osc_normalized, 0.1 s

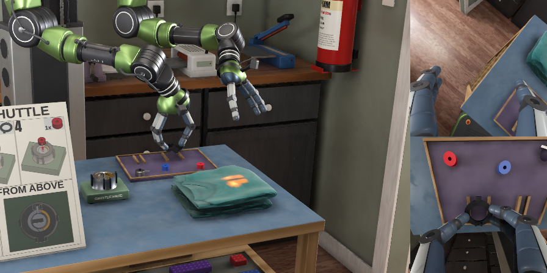R 482 111 912, 0 1 -100, -21 -98 -1, 35, tips 0 -25 145, 12 27 146, -12 26 146. L 545 321 984, 53 11 -84, 36 -93 10, 126, tips 0 75 145, 12 -74 147, -12 -74 147. Base. Camera 1860 -840 1497, -75 58 -32, 60 80 3

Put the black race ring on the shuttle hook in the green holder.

[0.000, 0.000, 0.000, 0.000, 0.000, 0.000, 0.69, 0.000, 0.000, 0.000, 0.000, 0.000, 0.000, 0.000, 0.000, 0.000, 0.000, 0.000, 0.000, 0.000, 0.000, 0.000, -1.00, 0.000, 0.000, 0.000, 0.000, 0.000, 0.000, 0.000, 0.000, 0.000, 0.000, 0.000, 0.000]
